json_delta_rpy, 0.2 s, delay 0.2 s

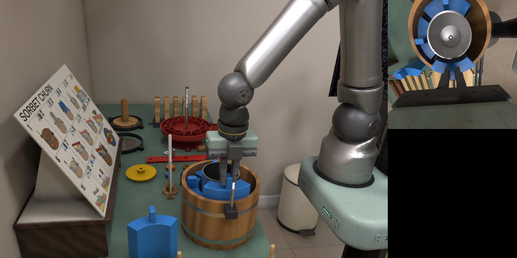R 405 89 199, 0 0 -100, -100 2 0, 14. Base. Camera 596 734 632, -14 -90 -41, -99 14 3

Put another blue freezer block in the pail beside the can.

{"arm": {"position": {"x": 0.5, "y": 0.2, "z": -14.5}, "grip": 0.00}}
